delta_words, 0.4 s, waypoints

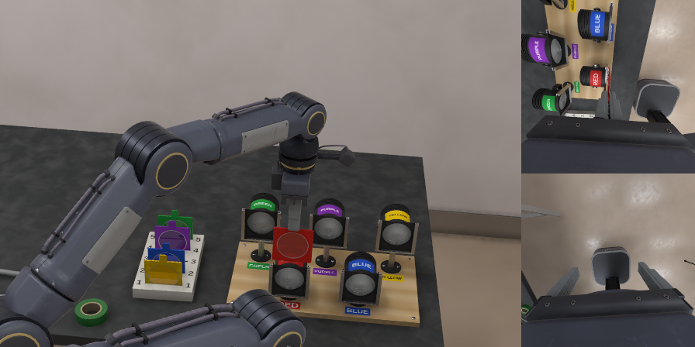R 23 846 715, 0 100 0, -10 0 -99, 110. L 91 903 1336, 0 100 0, -11 0 -99, 2. Camera 1116, 2 51 86, 100 -3 0

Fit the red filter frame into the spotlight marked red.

R right 0 tipaway 0 L left 2 down 15 away 7 tipaway 0 close 2
